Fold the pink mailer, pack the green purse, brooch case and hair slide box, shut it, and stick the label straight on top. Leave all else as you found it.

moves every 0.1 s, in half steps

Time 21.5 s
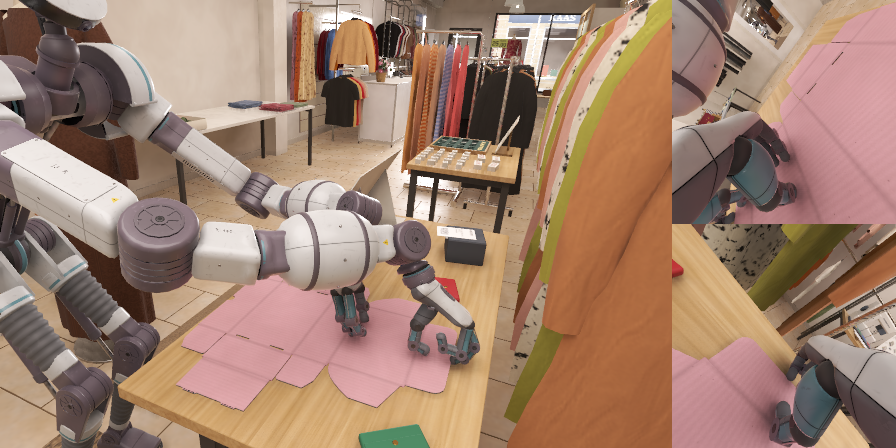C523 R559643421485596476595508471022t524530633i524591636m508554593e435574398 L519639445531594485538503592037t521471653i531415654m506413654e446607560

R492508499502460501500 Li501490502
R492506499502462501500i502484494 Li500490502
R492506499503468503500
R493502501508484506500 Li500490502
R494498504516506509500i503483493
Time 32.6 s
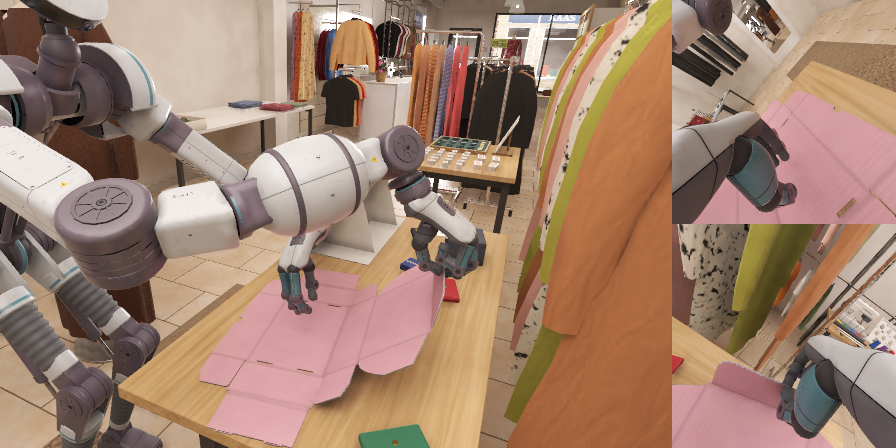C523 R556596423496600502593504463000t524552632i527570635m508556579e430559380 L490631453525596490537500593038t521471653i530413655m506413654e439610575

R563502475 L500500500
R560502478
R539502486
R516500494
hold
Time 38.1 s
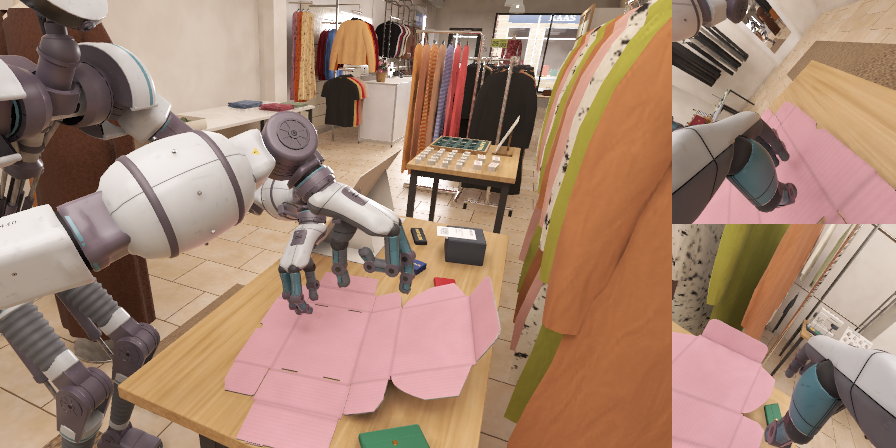C523 R518584397514599495592485463055t522507653i521609654m508554593e394561342 L490631453525596490537500593038t521471653i530413655m506413654e439610575

R488502497
hold
R502502501
hold
hold
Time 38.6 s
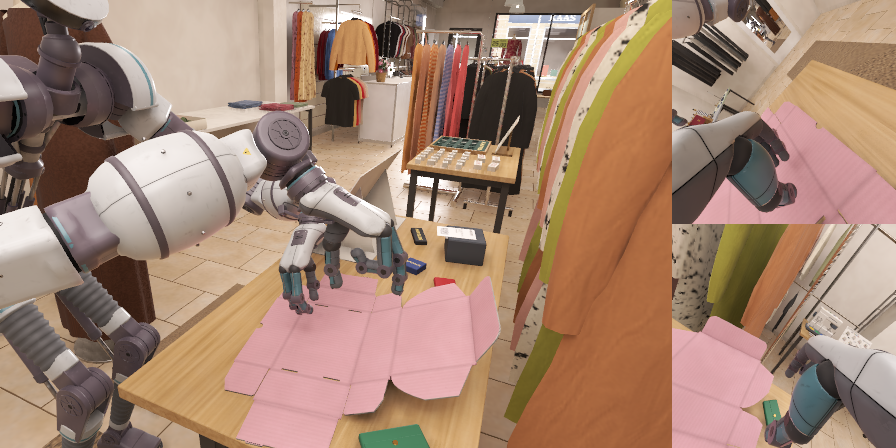C523 R516585397513599495592486463055t522507653i521609654m508554593e393561341 L490631454525596490537500593038t521471653i530413655m506413654e439610575

R498498499
R499496497
hold
hold
hold
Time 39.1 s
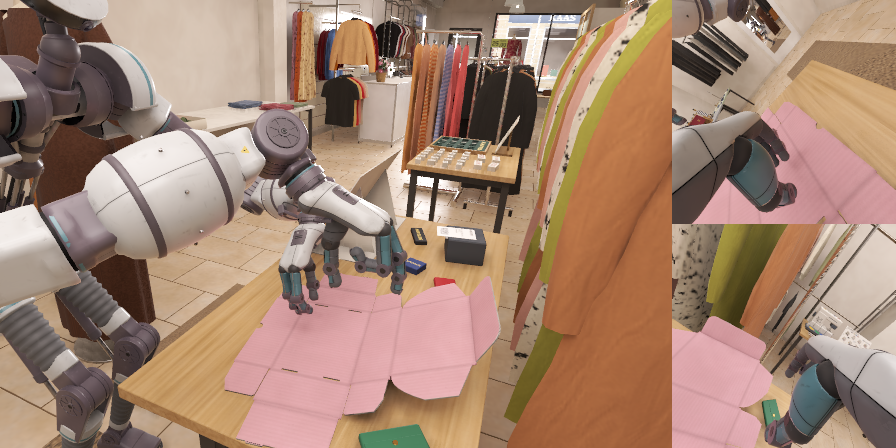C523 R516584396513599495592486463055t522507653i521609654m508554593e393560341 L490631453525596490537500593038t521471653i530413655m506413654e439610575

R512520481528504505500 L494496498489492476500t500502500i500498499m500497500e466524524
R525538463554510512500 L491496496475484452500t500506500i500494499m500494500
R531554448569514516500 L485512496468480438500t500507500i500493500m500493500
R532556451572514515500 L487528495468480438500
R532564451572514515500 L489544495474484450500
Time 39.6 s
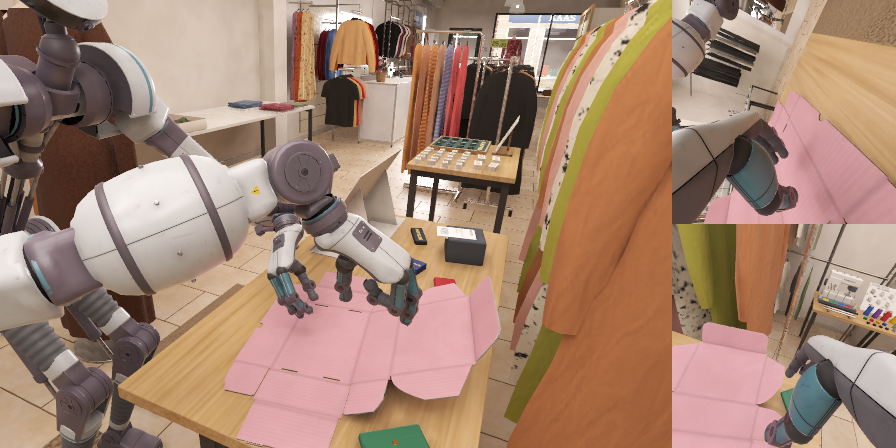C523 R521593390504594535589512455055t522507653i521609654m508554593e390567341 L490632452559578479527506596051t521477653i530407655m506406654e422621585

R534570451570514515500 L493552497482488462500
R533576453569516516500e504546521 L496550498490494478500
R532582455569516516500 L497544501496498490500
R530584454567516516500 L500526500
R529590458568516514500 Lt503500500
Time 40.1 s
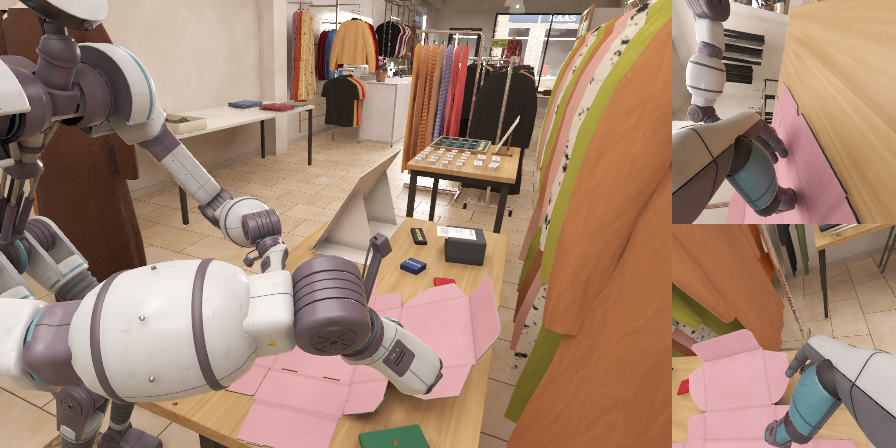C523 R529610381500557582579551465055t522507653i521609654m508554593e392579348 L489641451573564476523510597052t518478653i529406655m506406654e408629587

R529590462562514513500 Lt504501501
R528588466557514514500 L502514501t505501501
R521566476544510510500 Lt506500501i502499500
R509538489
R503508497504502502500 Lt507501500
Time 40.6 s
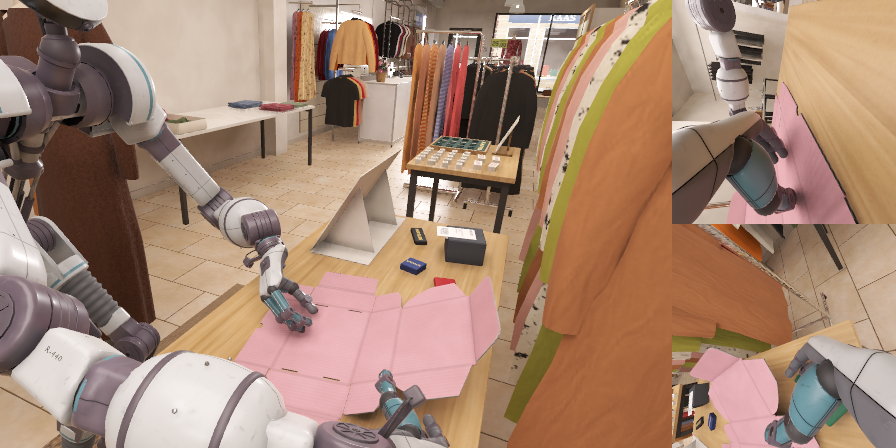C523 R534625375504518598571569484055t522507653i521609654m508554593e404587362 L489641451574563476523510597052t518477653i529406654m506406654e407629587

Li502500500
Lt508502500
Lt508502501
L500516500
R503502499 Lt509501501
R504504500 Lt509502501i502500501
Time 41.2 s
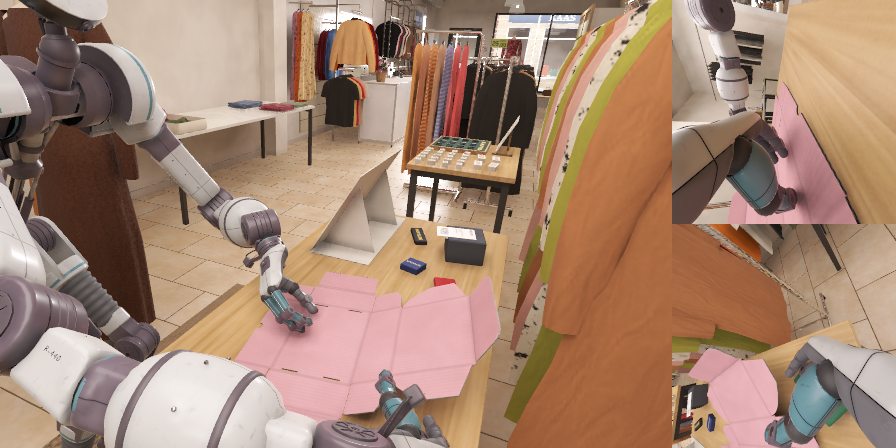C523 R534625375505519598570569483055t522507653i521609654m508554593e404586362 L489640451574563476523510597052t519478653i530406654m506406654e407629587

hold
R504504502 Lt510502501
hold
hold
R503502503
R509502534 L500522500t510502500
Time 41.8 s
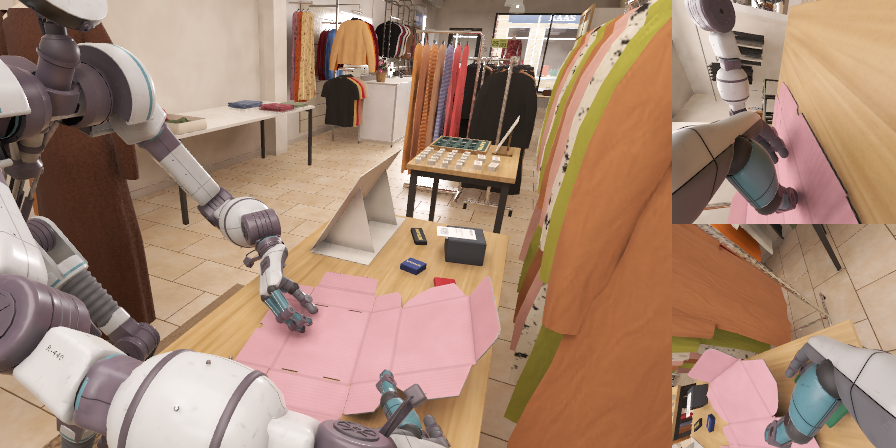C523 R535625375505519598570569483055t522507653i521609654m508554593e404586362 L489640451574563476523510597052t520478653i530406655m506406654e408629587

R515502567501500498500 L500524500t511502500
R517502588e488526508 Li501499500
R517500588500500496500e486524507 L501526503
R507494579498500490500
R494492569496500483500 Lt512502501
